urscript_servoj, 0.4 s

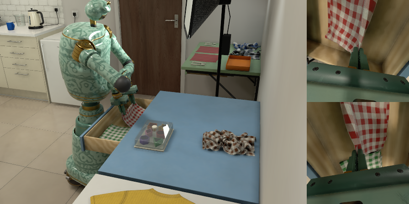R joints 73 29 -126 132 59 -100 73, 263 -136 739, 23 -5 -97, 95 -21 24, 4. L joints 38 22 -84 119 56 -116 23, 301 33 738, 25 -6 -97, -94 21 -26, 2. Torso joints 301. Base. Camera 650 -1843 1638, -10 90 -43, 99 10 -2
servoj([1.2742, 0.5102, -2.1965, 2.2955, 1.0382, -1.7518, 1.2754]) # right
rq_move(246) # right
servoj([0.6666, 0.3917, -1.4584, 2.0769, 0.9820, -2.0201, 0.3972]) # left
rq_move(250) # left
set_torso([0.301])
set_base([0.000, 0.000, 0.0000])

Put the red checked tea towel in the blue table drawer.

servoj([1.1950, 0.4768, -2.2179, 2.2600, 0.9913, -1.7559, 1.3083]) # right
rq_move(244) # right
servoj([0.6188, 0.4109, -1.4974, 2.0686, 0.9241, -1.9704, 0.3943]) # left
rq_move(246) # left
set_base([0.000, 0.000, -0.0004])
